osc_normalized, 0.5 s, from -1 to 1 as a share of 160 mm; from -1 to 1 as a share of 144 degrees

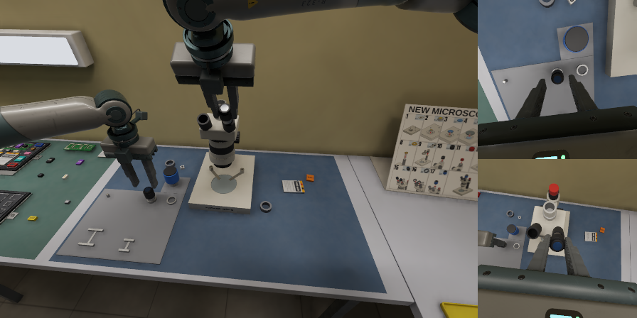R 565 78 348, 50 -2 -87, -2 -100 1, 30. L 566 345 85, 0 0 -100, 0 -100 0, 50. Base. Camera 140 10 580, 75 7 -66, 9 -100 0

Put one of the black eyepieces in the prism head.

[0.024, -0.004, -0.036, 0.000, 0.000, 0.000, 0.98, -0.002, 0.000, 0.002, 0.000, 0.000, 0.000, 0.21, 0.000, 0.000, 0.000]
